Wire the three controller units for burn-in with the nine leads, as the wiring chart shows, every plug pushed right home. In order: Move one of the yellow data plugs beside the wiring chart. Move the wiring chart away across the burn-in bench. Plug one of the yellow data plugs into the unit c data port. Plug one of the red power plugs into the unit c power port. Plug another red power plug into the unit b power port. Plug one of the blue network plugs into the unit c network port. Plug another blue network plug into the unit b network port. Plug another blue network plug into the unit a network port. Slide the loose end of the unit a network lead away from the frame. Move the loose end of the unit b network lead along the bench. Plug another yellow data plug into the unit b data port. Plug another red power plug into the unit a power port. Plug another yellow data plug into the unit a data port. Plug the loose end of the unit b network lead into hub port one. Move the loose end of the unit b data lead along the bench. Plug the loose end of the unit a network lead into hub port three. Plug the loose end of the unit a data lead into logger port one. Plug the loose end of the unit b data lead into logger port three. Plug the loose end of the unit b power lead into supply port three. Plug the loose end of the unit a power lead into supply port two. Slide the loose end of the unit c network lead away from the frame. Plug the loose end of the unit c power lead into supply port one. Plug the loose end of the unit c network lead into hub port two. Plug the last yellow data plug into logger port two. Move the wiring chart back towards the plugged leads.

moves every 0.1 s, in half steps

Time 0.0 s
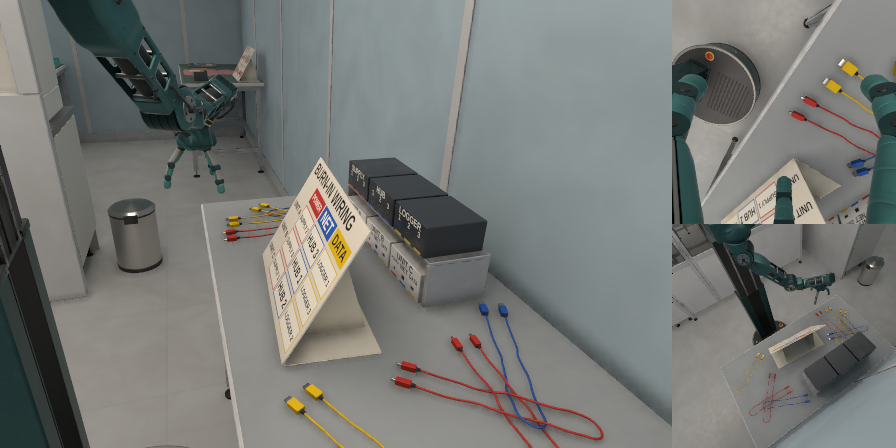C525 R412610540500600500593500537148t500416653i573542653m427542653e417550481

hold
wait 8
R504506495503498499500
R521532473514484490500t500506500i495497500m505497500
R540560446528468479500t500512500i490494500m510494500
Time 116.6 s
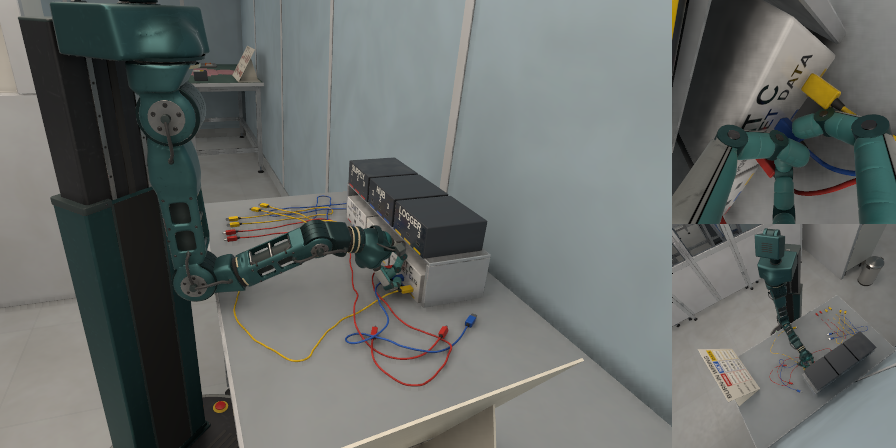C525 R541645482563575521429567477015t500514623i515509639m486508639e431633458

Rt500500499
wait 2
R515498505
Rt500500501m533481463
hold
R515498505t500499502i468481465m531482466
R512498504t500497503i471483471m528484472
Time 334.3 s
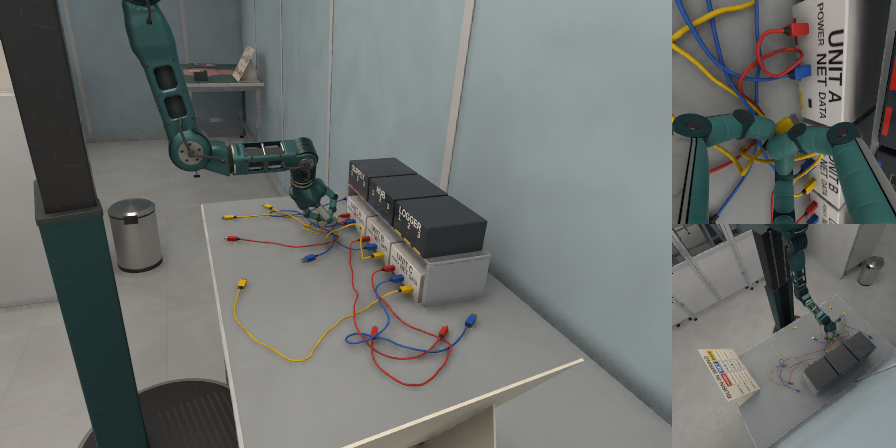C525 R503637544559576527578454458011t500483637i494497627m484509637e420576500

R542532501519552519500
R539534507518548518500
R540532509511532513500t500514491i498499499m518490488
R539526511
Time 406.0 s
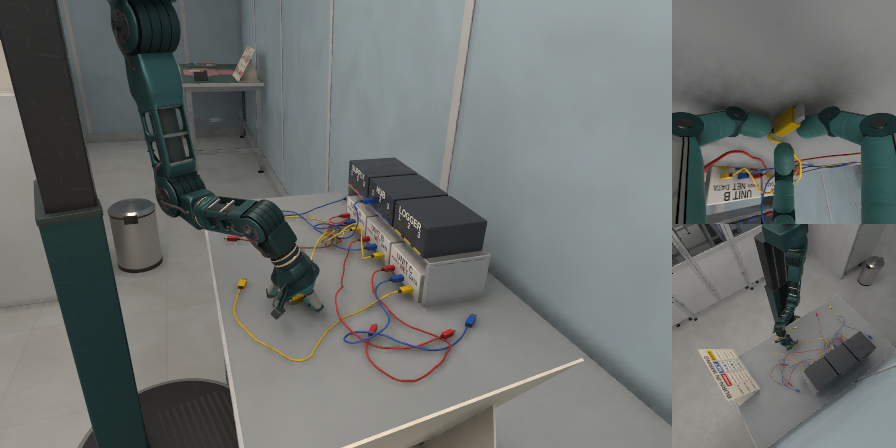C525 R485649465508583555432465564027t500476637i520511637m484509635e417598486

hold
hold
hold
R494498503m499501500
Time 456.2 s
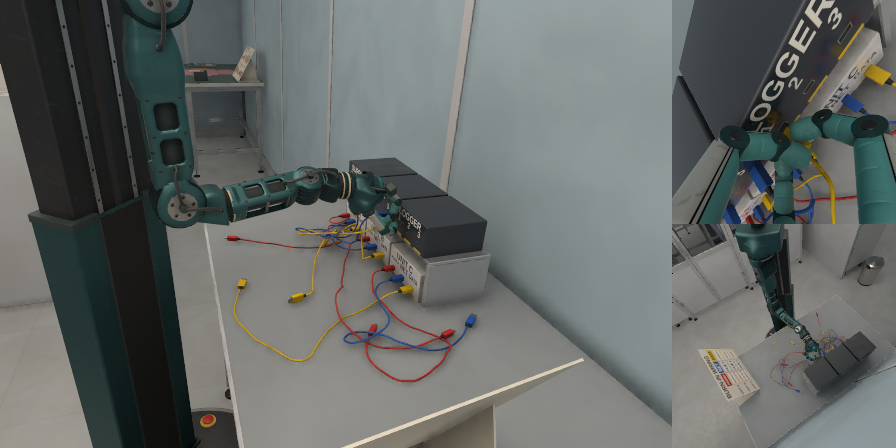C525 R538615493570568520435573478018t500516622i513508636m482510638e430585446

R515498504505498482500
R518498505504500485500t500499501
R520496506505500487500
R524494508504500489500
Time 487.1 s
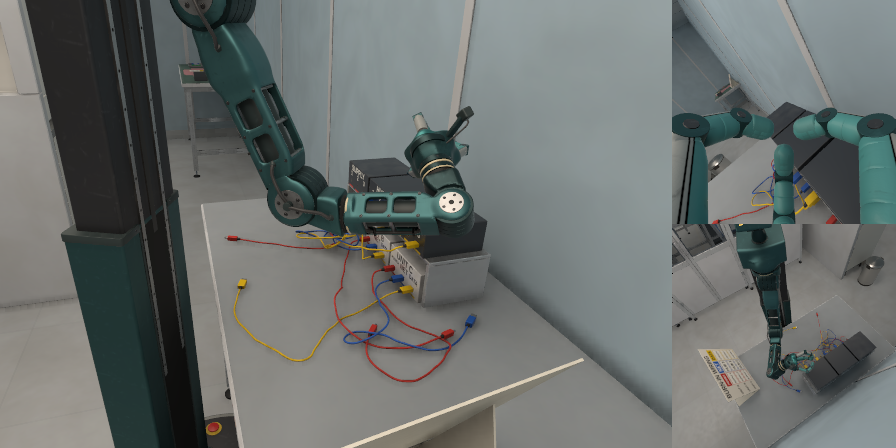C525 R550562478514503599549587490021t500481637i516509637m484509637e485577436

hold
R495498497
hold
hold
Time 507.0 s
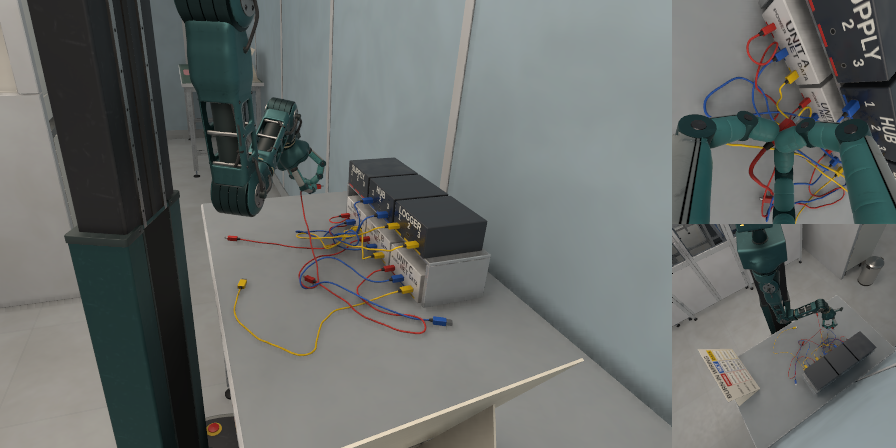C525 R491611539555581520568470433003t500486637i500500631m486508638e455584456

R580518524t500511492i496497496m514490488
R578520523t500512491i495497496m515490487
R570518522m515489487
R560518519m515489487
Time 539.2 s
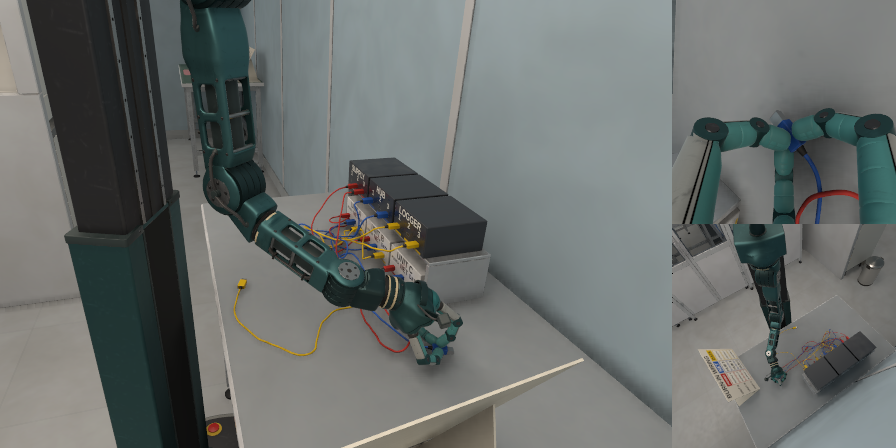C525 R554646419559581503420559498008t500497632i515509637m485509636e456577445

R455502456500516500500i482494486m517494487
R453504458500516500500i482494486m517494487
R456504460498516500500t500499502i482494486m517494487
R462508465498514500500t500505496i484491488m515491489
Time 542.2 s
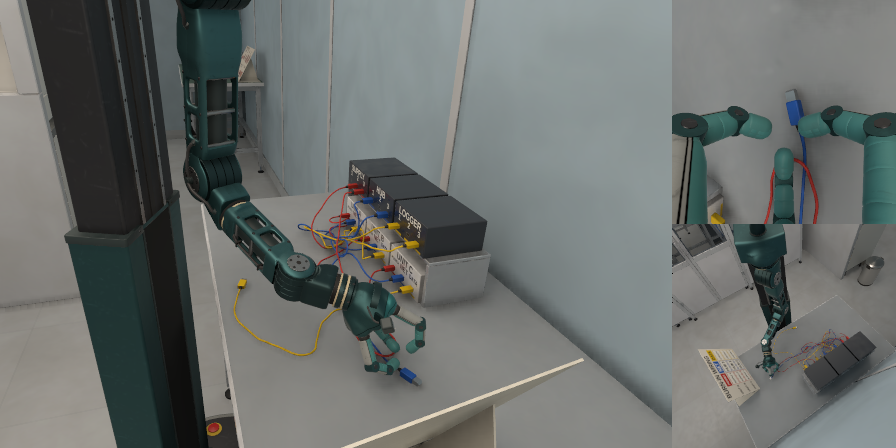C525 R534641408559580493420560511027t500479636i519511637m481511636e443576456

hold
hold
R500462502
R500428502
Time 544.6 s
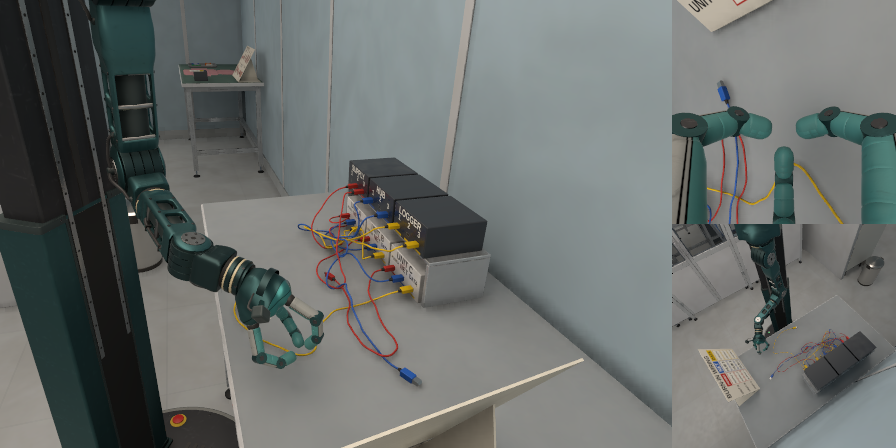C525 R490632398557581484423559523026t500479636i518510637m481511636e405575462

hold
hold
hold
hold
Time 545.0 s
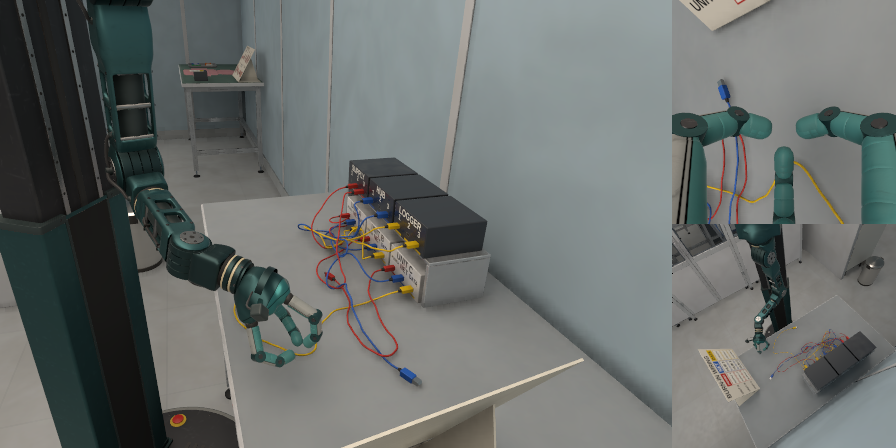C525 R490631399557581484423559523026t500479636i518510637m481511636e405575462

R510498513485482507500 B500500500
R518494530469464514500
R520490538461454516500
R520490538461454516500
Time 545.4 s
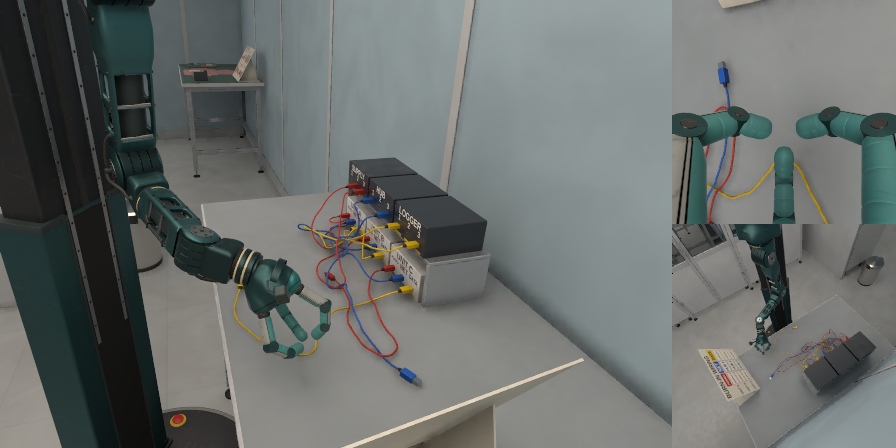C525 R493630404554582481416554496026t500479636i518510637m481511636e404575461

R519492536461454516500
R519494536463454516500
R517492535462454514500
R514490533462454514500
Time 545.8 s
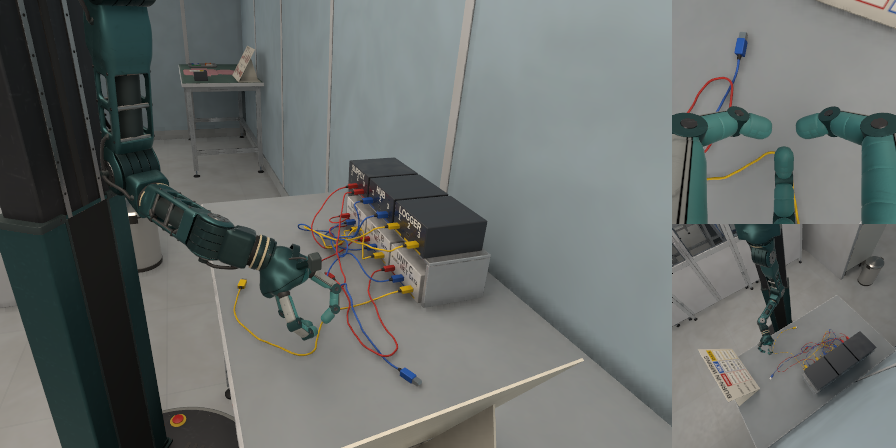C525 R496629411552582475419538455026t500479636i518510637m481511636e403576460

R513490534462454512500
R513492534462454512500
R513492534462454512500
R513492534461452510500
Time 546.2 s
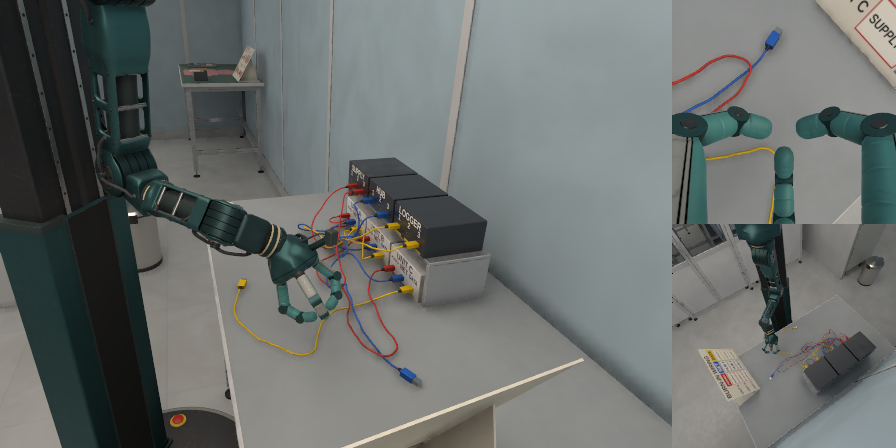C525 R499627418554578470437514423026t500479636i518510637m481511636e402576458

R512492532461452510500
R510492532461454510500
R508490533463454509500
R506492534463454509500
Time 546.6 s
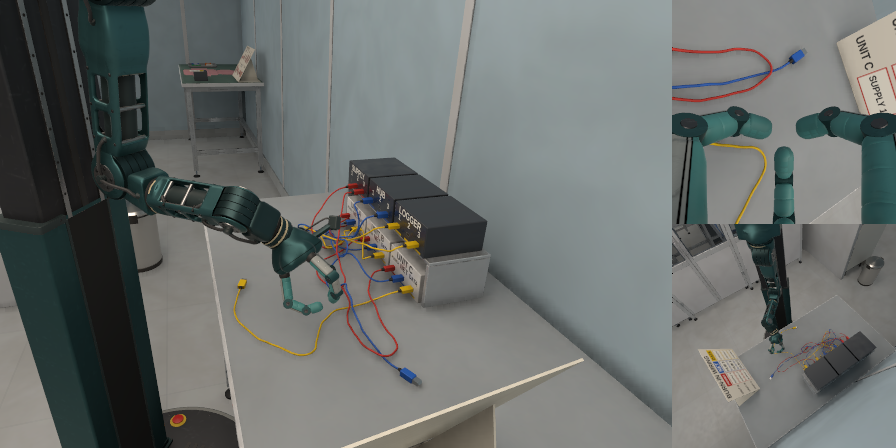C525 R501625425560573468467486407026t500479636i518510637m481511636e401576455

R508492533463452509500
R506492534463452507500
R506490534463452507500
R504490534463452507500
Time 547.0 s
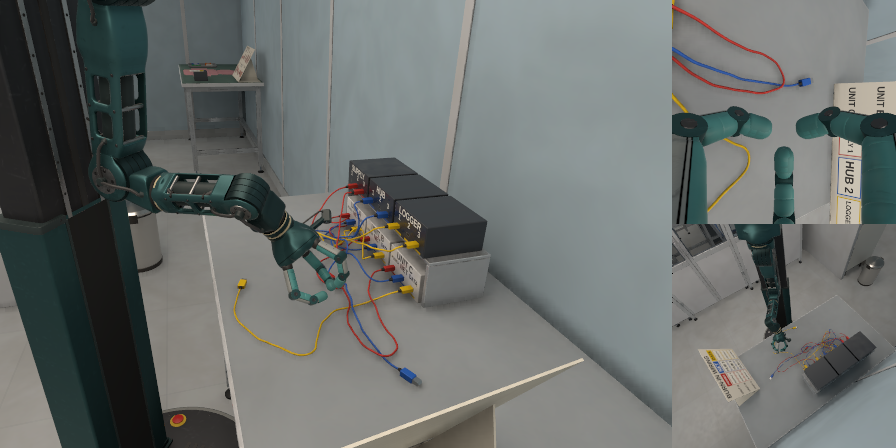C525 R503623432567568470501458409026t500479636i518510637m481511636e401576453

R504492532461452510500
R502492533463452509500
R502492533463454507500
R500494534463452507500
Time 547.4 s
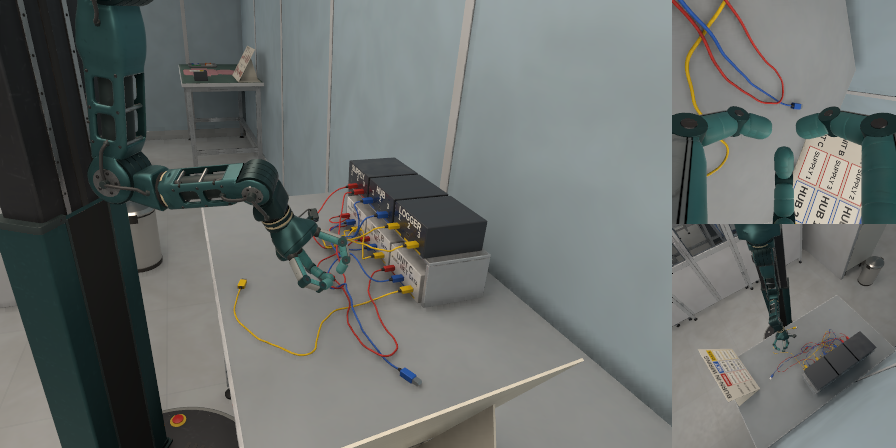C525 R503621439573564476533437430026t500479636i518510637m481511636e402576451

R498494534463452509500
R498492534463452509500
R496494533463452509500
R494496533463452509500
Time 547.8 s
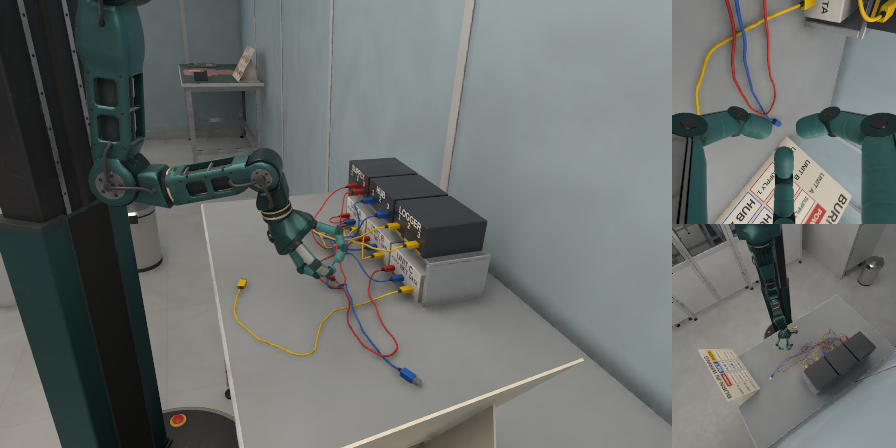C525 R503620446576563485556425465026t500479636i518510637m481511636e403576449

R494496533463452509500
R493496531467456508500
R496496520479472507500
hold
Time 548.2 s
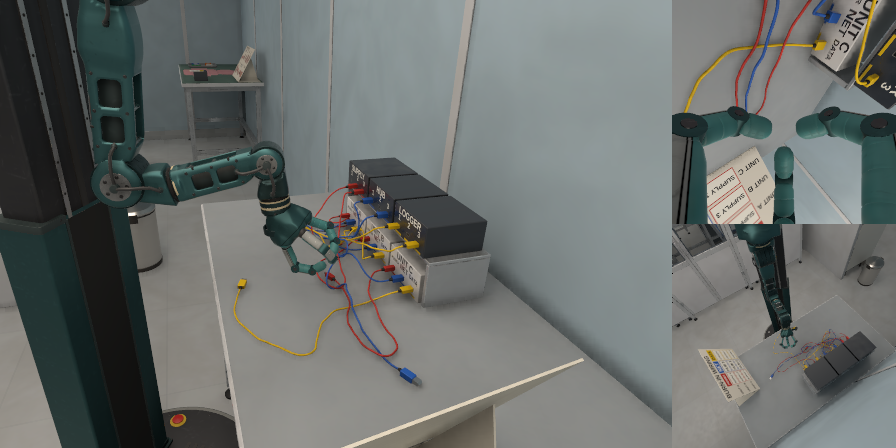C525 R501619453576565493565424500026t500479636i518510637m481511636e404576447

hold
hold
hold
R496500514485480505500
R490498528469460509500
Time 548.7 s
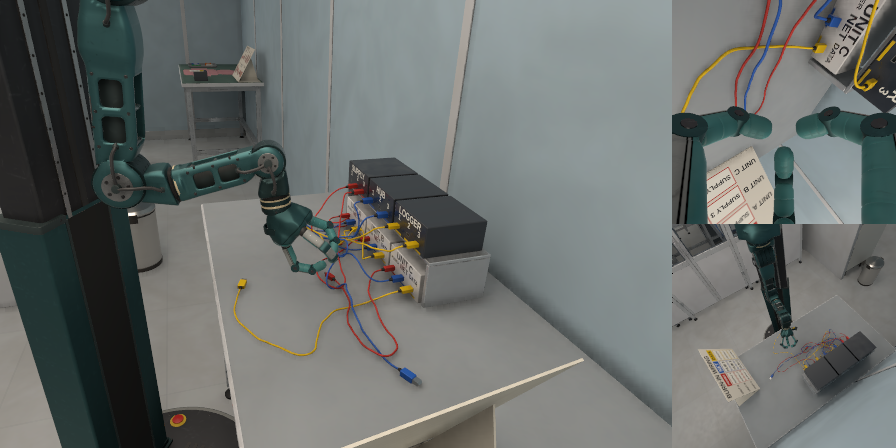C525 R501619454575566494566425507026t500479636i518510637m481511636e405576447

R487498533464452511500
R487500533464452511500
R487500531464452511500
R487500531462452512500
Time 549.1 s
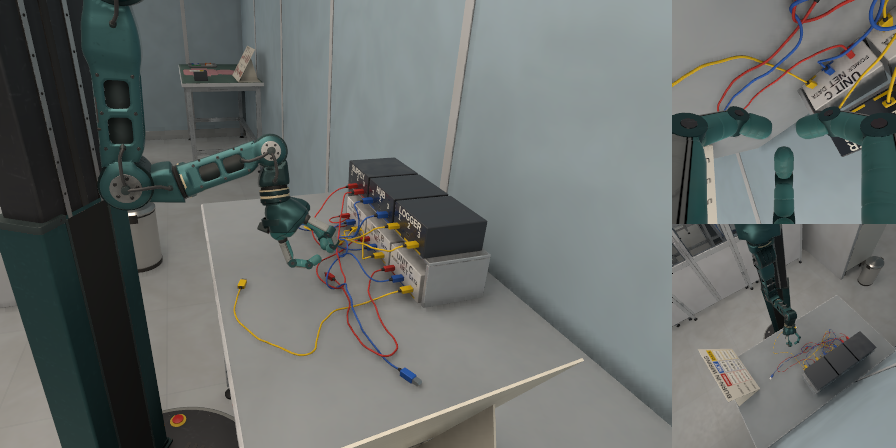C525 R498619461570571501562438549026t500479636i518510637m481511636e407577446

R485502532462454514500
R485504532462454514500
R485504532462454514500
R485506532462452514500
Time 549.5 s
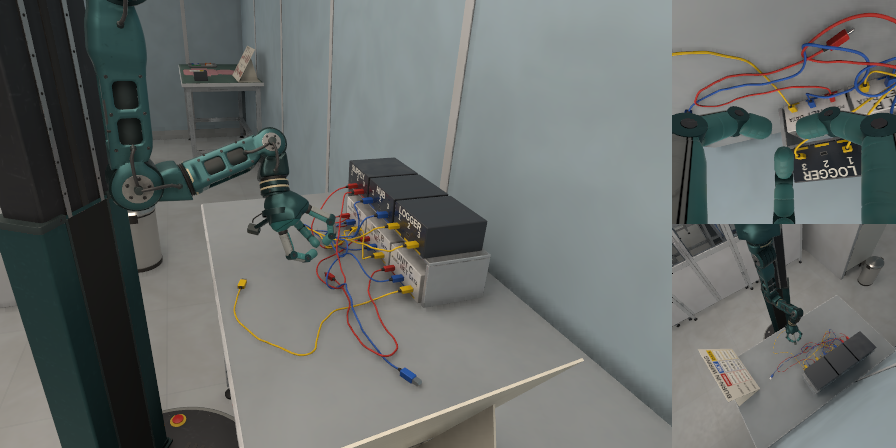C525 R495620467562578503544462581026t500479636i518510637m481511636e411577446

R483508533462452514500
R482510531462454514500
R483510533462454514500
R485510532462454514500
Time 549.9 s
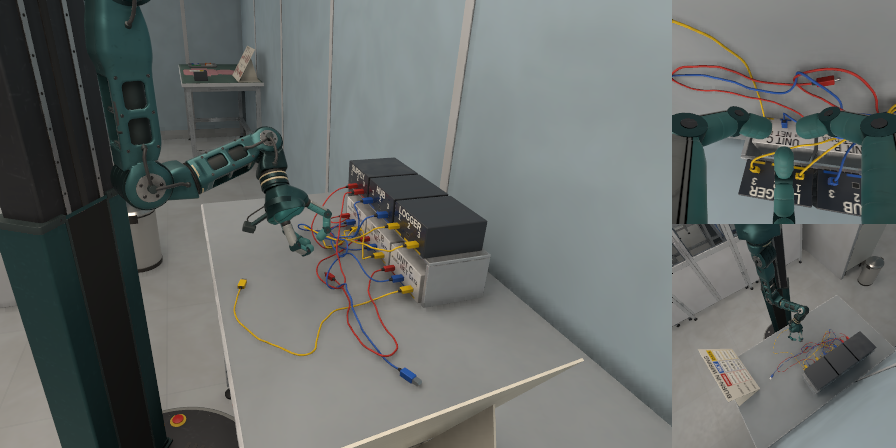C525 R491622474553585500515490598026t500479636i518510637m481511636e414577447

R484512530462454514500
R484514530462454514500
R484516530460454514500
R486518529460456514500
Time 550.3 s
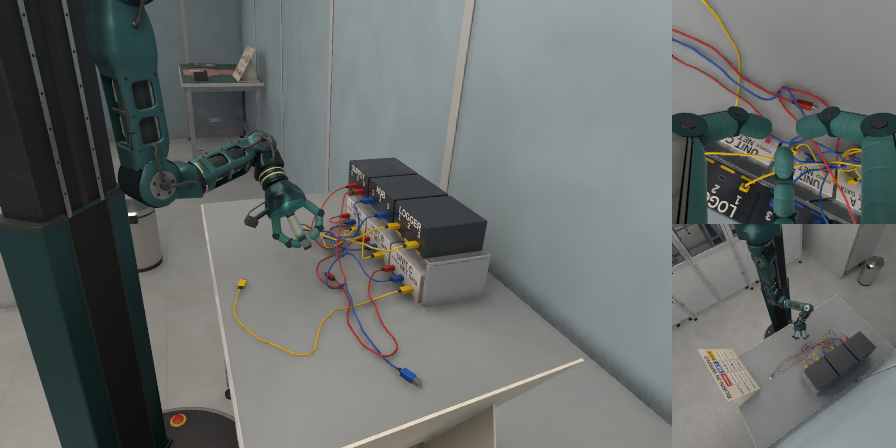C525 R487625480546589492482518597026t500479636i518510637m481511636e416577450

R488520529462456514500
R488522529462454514500
R487522527460454514500
R490524528462456512500
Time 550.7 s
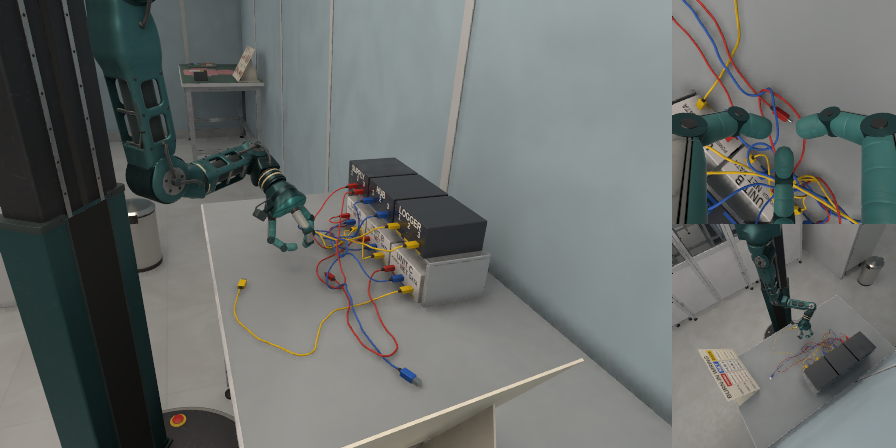C525 R484629486541589480450540577026t500479636i518510637m481511636e418577454

R496528526464456511500
R501532525468460512500
R517538520480476508500
R530542516
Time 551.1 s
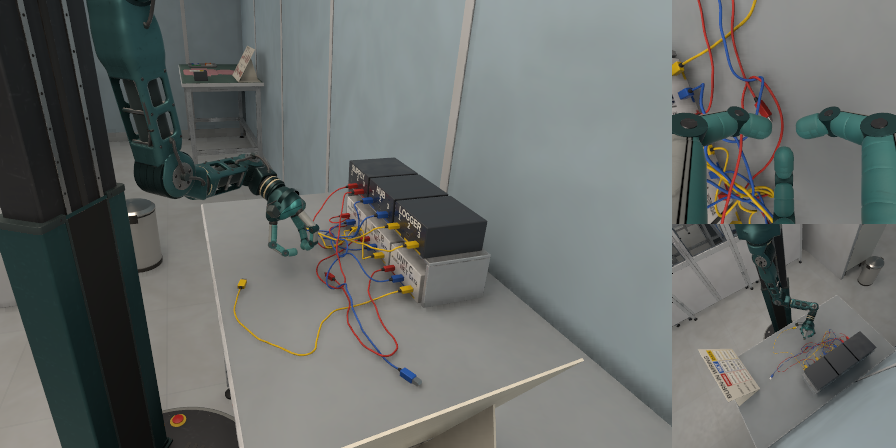C525 R485636490541587471430550550026t500479636i518510637m481511636e421576459

R540542513
R538540513
R526524509
R509508503
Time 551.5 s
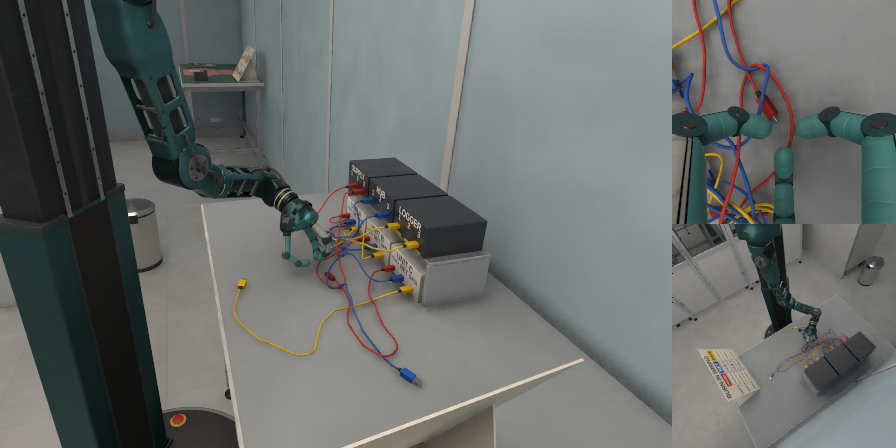C525 R492644493540587471429550550026t500479636i518510637m481511636e426574467

hold
hold
hold
R492506513504502507500
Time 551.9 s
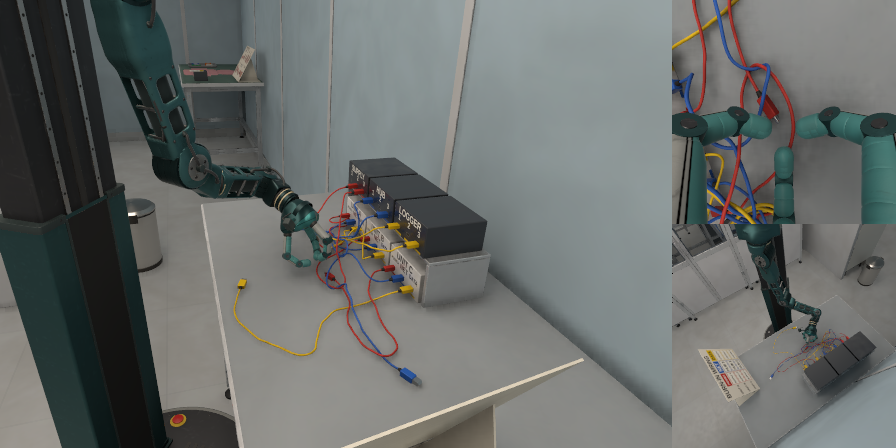C525 R492643493541587471430550550026t500479636i518510637m481511636e426575467

R483512526509506514500
R484518528511508515500
R488522521508506512500
R498522507
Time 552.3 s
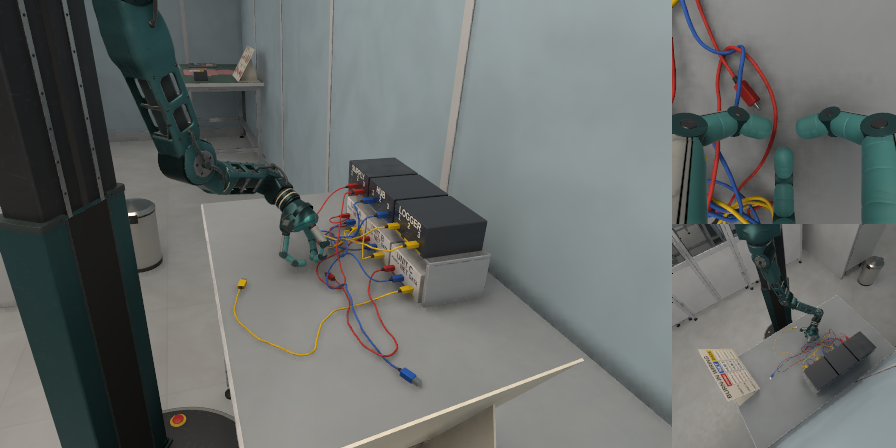C525 R489647498531592475428540556026t500479636i518510637m481511636e428573470

R508520493
R520512483
R525504480
R526500477
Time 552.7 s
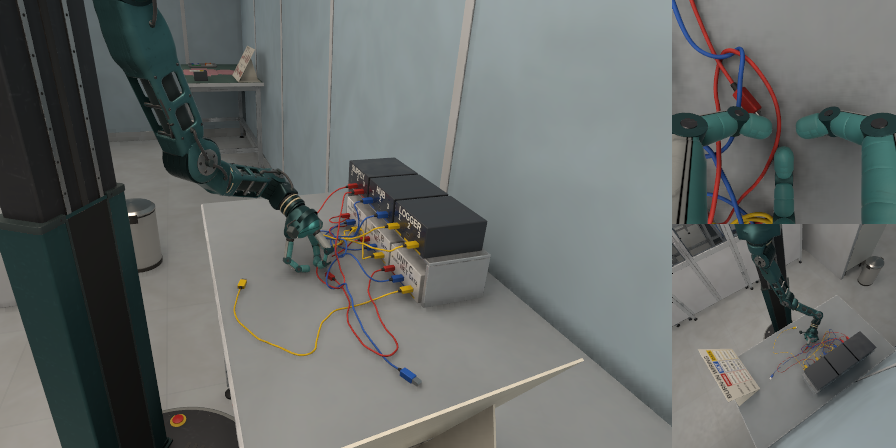C525 R492650495530592475427539556026t500479636i518510637m481511636e430573471

R526500477
R527500479
R523502480
R522502483
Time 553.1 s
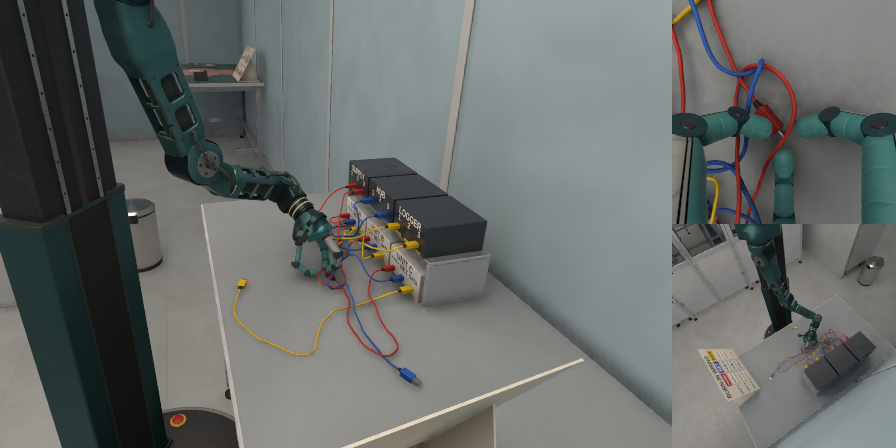C525 R498650491530592475427539556026t500479636i518510637m481511636e431573469

R520502483
R519504486
R515506489
R508504493
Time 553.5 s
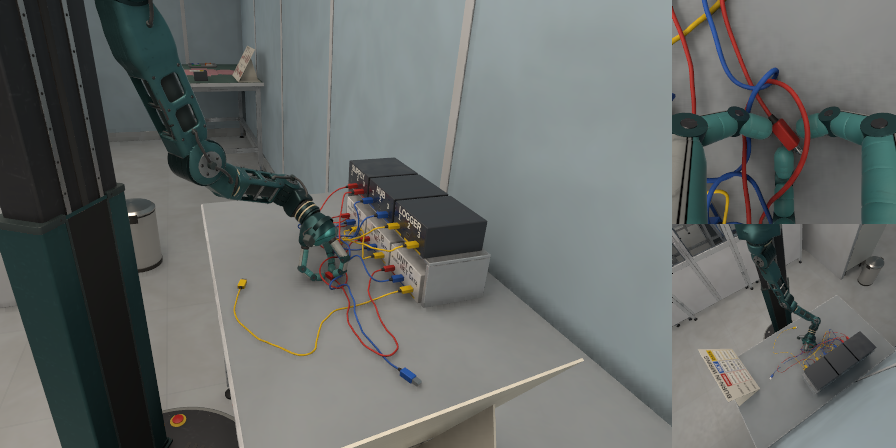C525 R501651488530592475427539556025t500479636i518510636m482511636e433573469

hold
Rt500499501
hold
R499500498503500501500m500500501
R498498501509500510500i501500500
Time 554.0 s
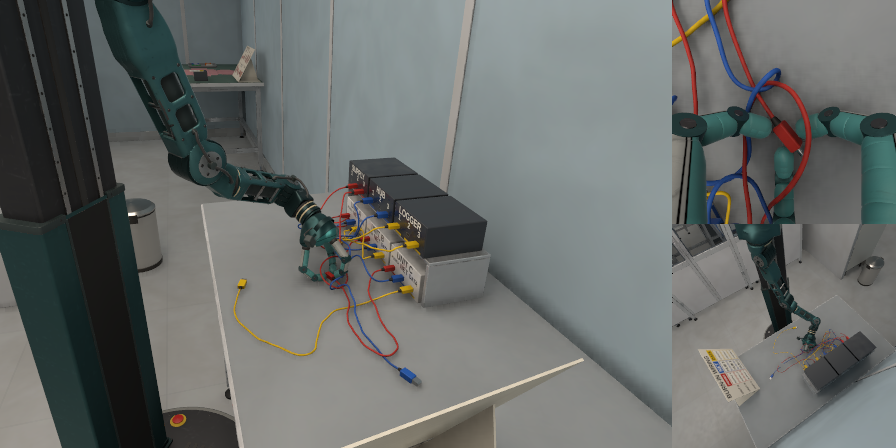C525 R502651488530592476427539557026t500479637i518510636m481511636e433573468

R498492501515500521500
R499488503520500525500
R497488503521500527500t500497500i502501500m498501500
R497488503520500525500t500493499i506504500m494503499
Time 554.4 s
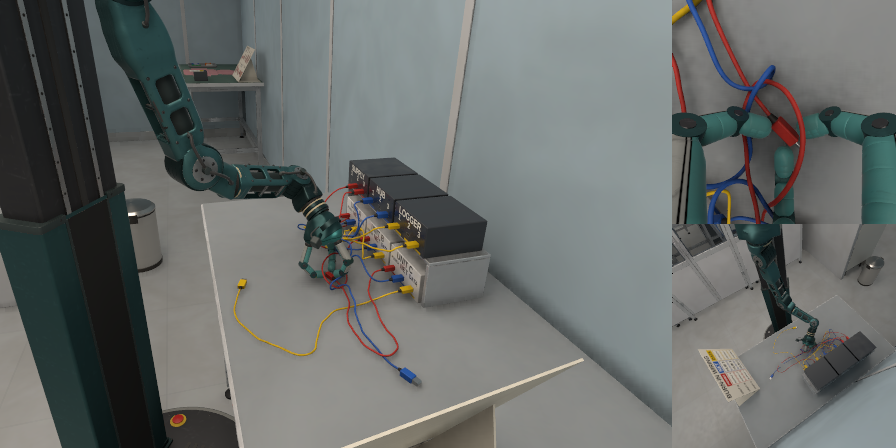C525 R500649489515598488423519560027t500478637i519511636m481511637e432574464

R499486503517500522500t500498499i502501500m498501499
R500490500510500513500t500495500i506503500m495503500
Rt500492503i508505504m492505504
Rt500488508i513508511m487508511
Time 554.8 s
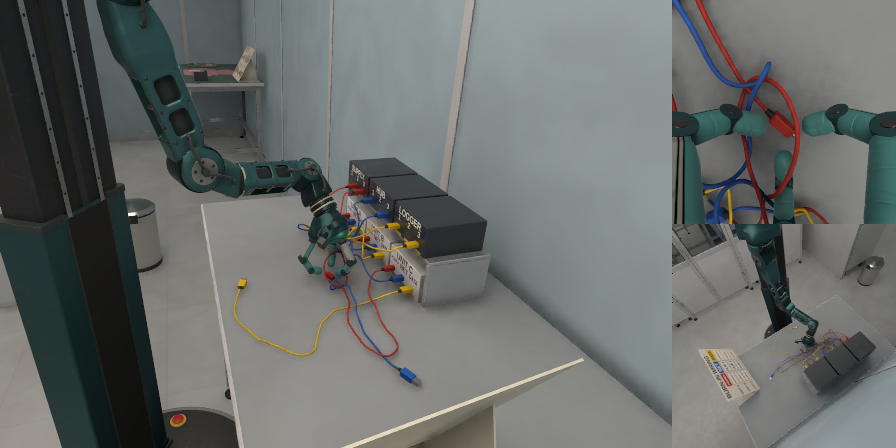C525 R500647489504600496421506561040t500472637i525514637m476514637e433574463

Rt500485512i511506511m488507511
Rt500487510i507504508m493504508
Rt500493504
R500500500t500500499
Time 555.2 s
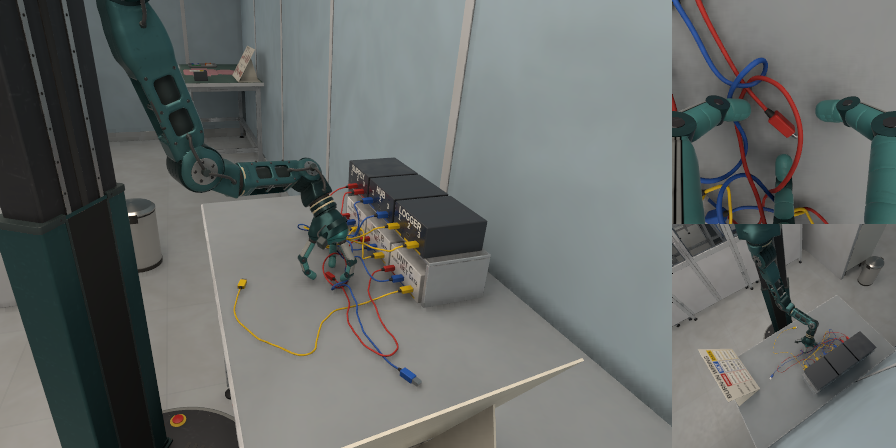C525 R500647489504600496421506561067t500457649i536521648m464521648e433574463

Rt500505495
Rt500505496
Rt500504497
Rt500500501
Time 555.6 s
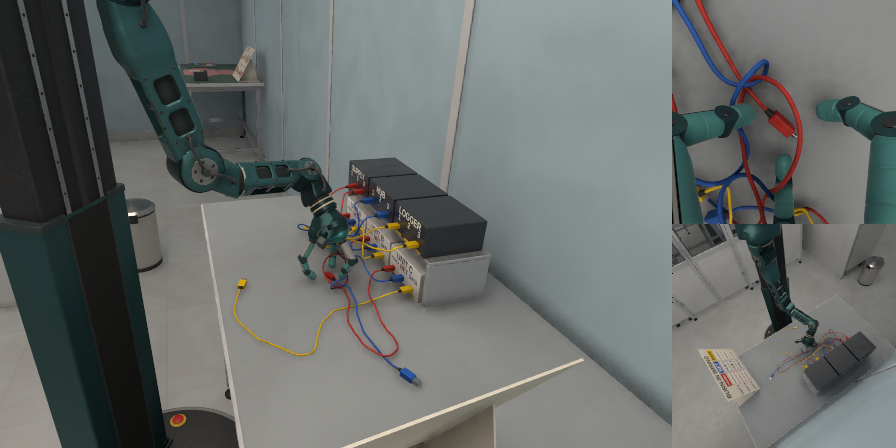C525 R500647489504600496421506561063t500463644i536521649m464521648e433574463

Rt500497504
hold
Rt500497503
Rt500498502
Rt500498502
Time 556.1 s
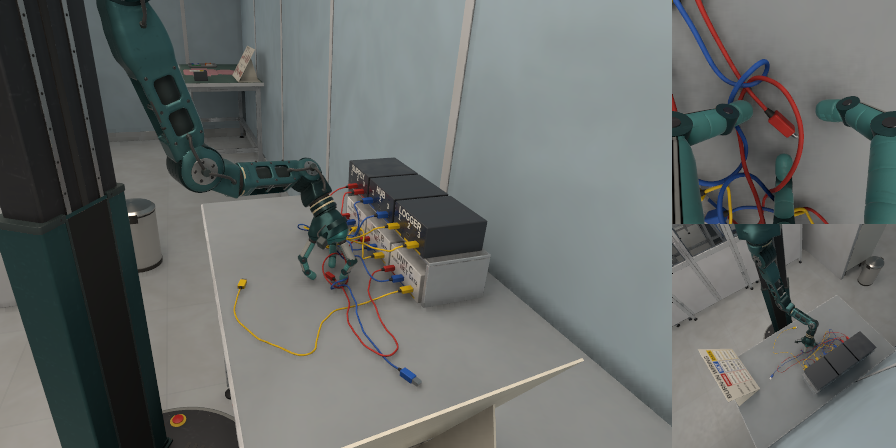C525 R500647489504600496421506561066t500459649i536521649m464521648e433574463

R500500500503500501500
R499496498515500500500
R499494496526500496500t500499500
R498492494532500494500
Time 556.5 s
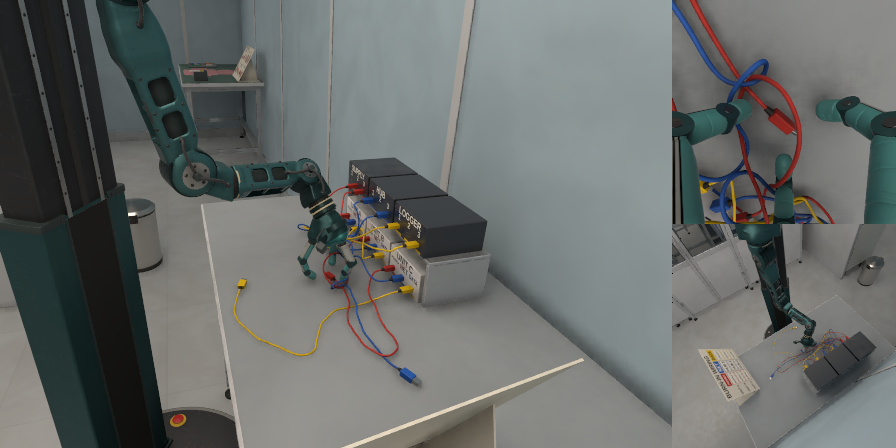C525 R500647489505600508421499562066t500458650i536521649m464521648e430575460

R500492494534500494500t500496503i503502504m497502504
R500492494534500496500t500495504
R498492494534500496500i502501503
R501492496532500494500t500494502i503502501m497502501
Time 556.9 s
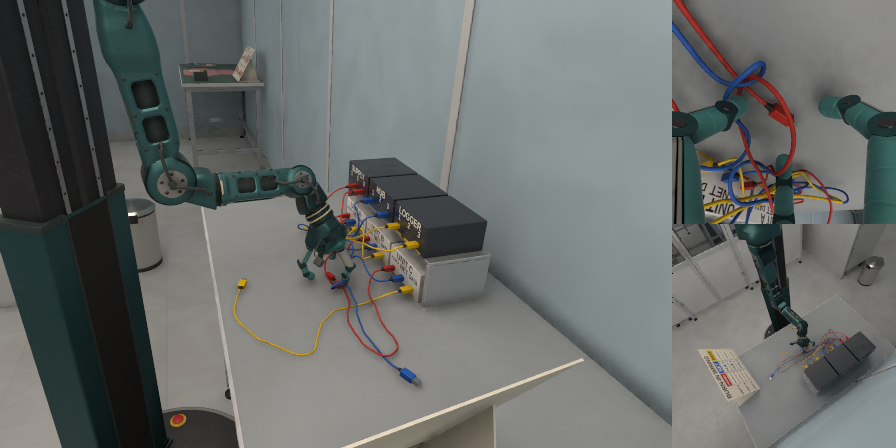C525 R500645489509594532421487560074t500453653i539523652m461522652e423577453

R501494496527500494500t500494501
R501496496518500497500
Rt500497500
Rt500499499
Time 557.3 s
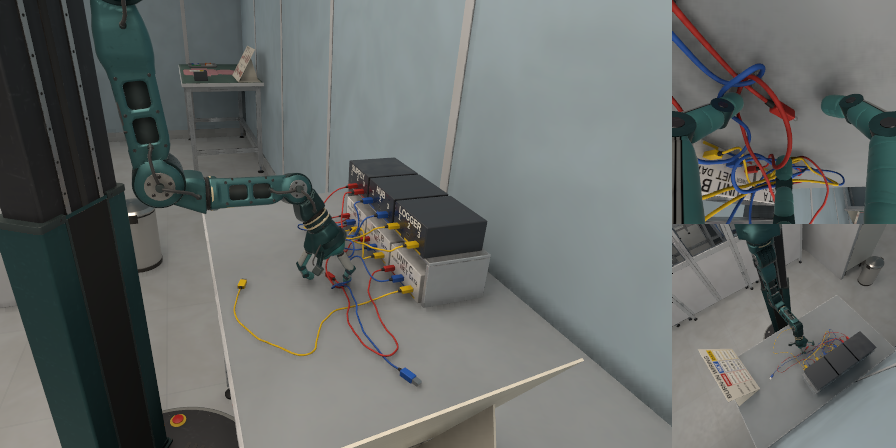C525 R500644488510590542421482558081t500449654i541524652m459524652e420577451

Rt500500499
Rt500501499
Rt500501499
R500500500502500499500t500501499
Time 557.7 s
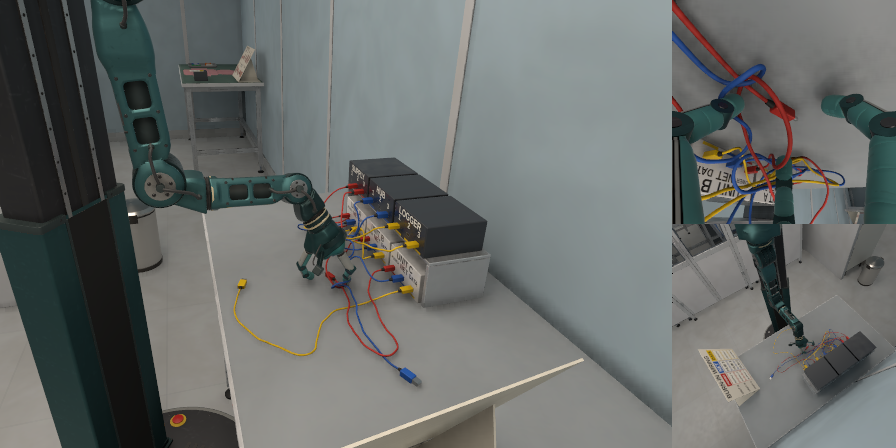C525 R500644488510590542421482558080t500450653i541524652m459524652e420577451

R499498498512500498500t500501499
R498496494524500497500t500501500
R498496492532500496500t500501500
R498496492534502496500
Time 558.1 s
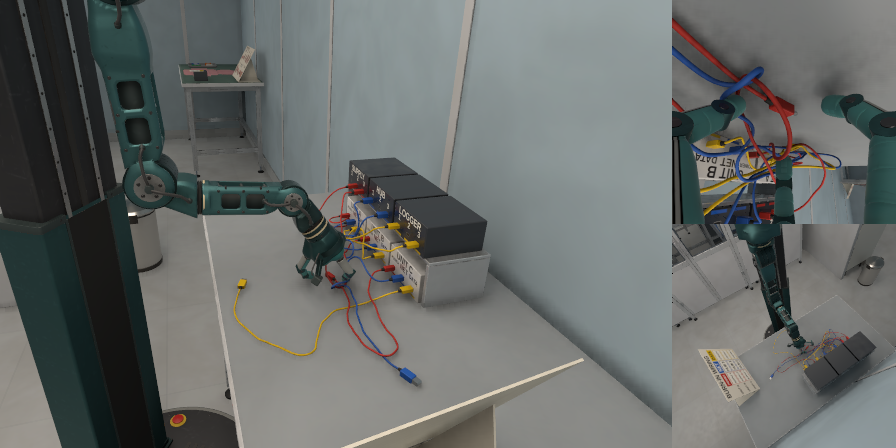C525 R500643488512581557420474554079t500452652i541524652m459524652e417577449

R500494494530502495500
R501496496524500495500
R499498498514500498500
hold
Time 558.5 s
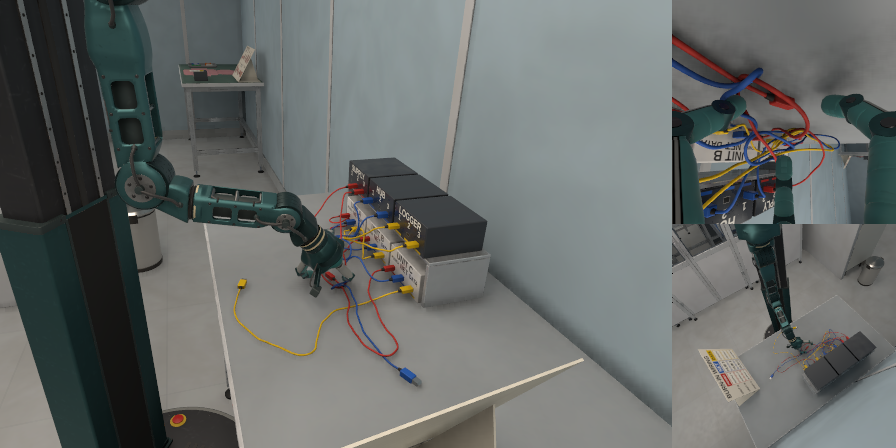C525 R500642488514572568420468551079t500452652i541524652m459524652e414577449

R500500500502500499500
hold
hold
hold
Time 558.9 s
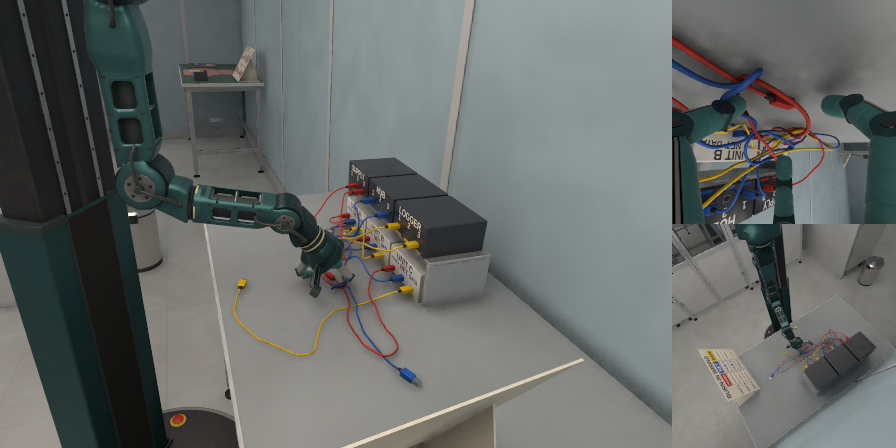C525 R500642487514571569420468550079t500452652i541524652m459524652e414577449

R503500501490498507500
R505500503479494515500
R508498504474494518500
R506498505475494520500
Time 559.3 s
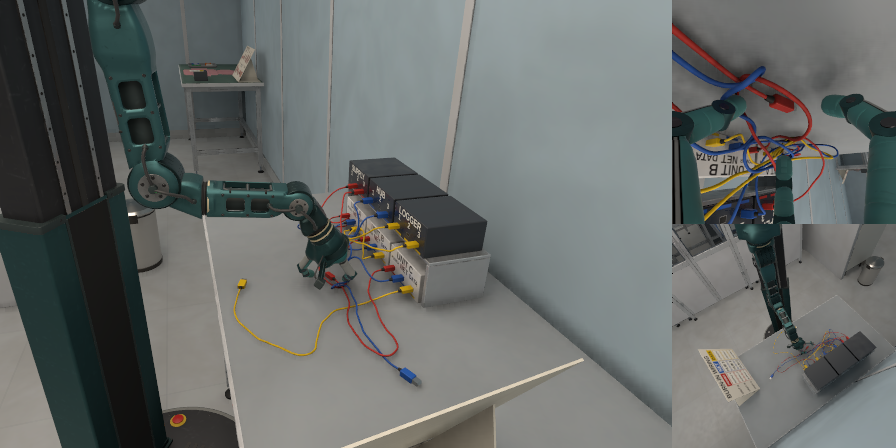C525 R500642488505581558422467552079t500452652i541524652m459524652e419577450

R506498505475494520500
R506498505475494520500t500500501
R504498505474494518500
R504498505474492518500
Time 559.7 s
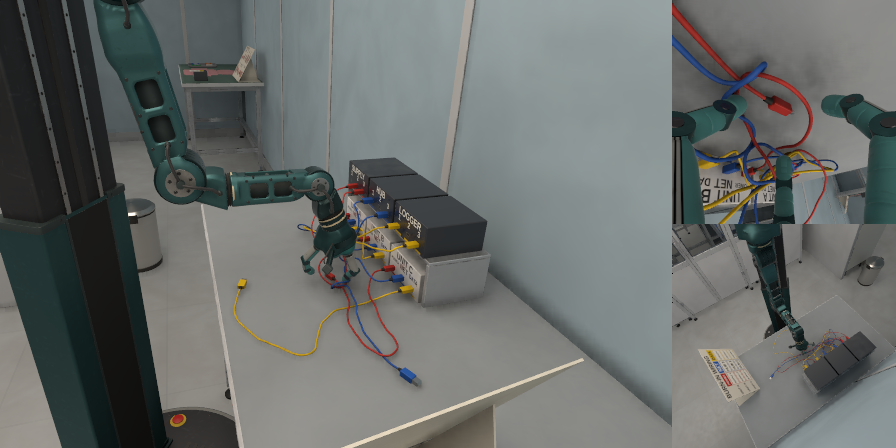C525 R501642488491590542424466555079t500452653i541524652m459524652e429576453

R506498505475492520500
R506498506477494520500t500503500i498499500m502499500
R504498507476494518500t500508493i493496494m507496494
R504500505478494517500t500512488i490494489m510494489
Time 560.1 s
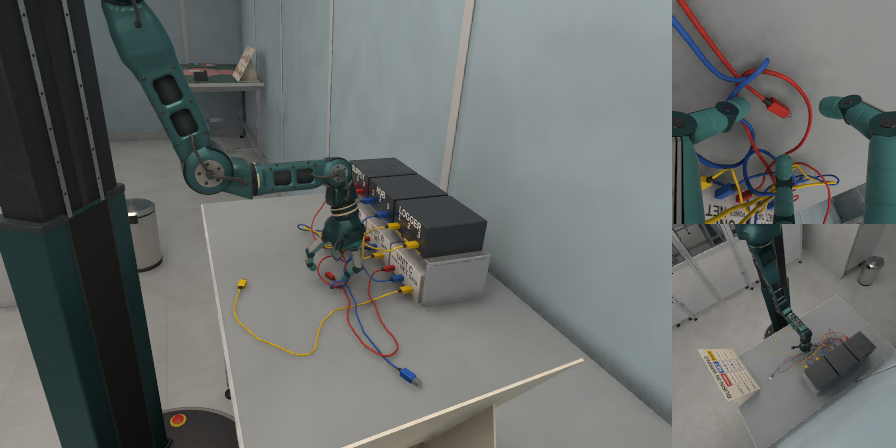C525 R501642489477594526426466558068t500458650i537521650m463521650e440573459

R503500501487496512500t500512485i490494487m511494486
R501500497496498508500t500511489i490494489m510494489
R501502496501500504500t500508495i490494494m509495494
R501504497503500503500t500505498i491495497m509495497
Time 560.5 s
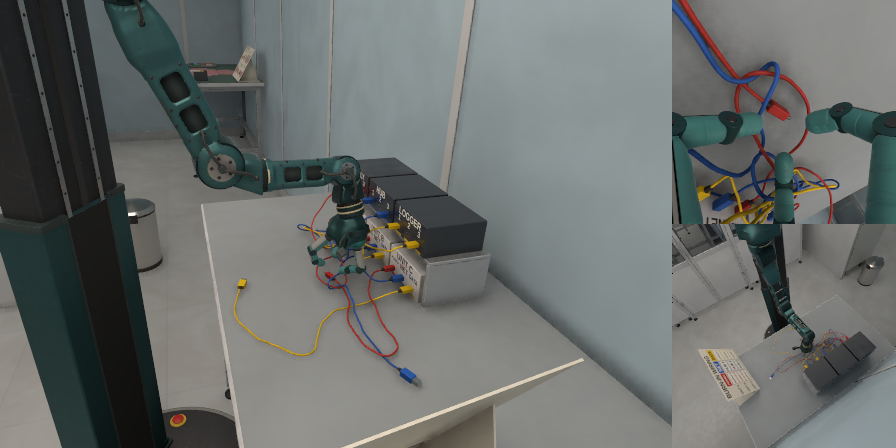C525 R501642489471593523427463558040t500471637i524514637m475514637e445571461

R501504497503500503500m505497499
R501504497503500503500t500502499i495497499m505497499
R501504497503500503500t500505500i496498500m504498500
R501504497503500503500t500506500
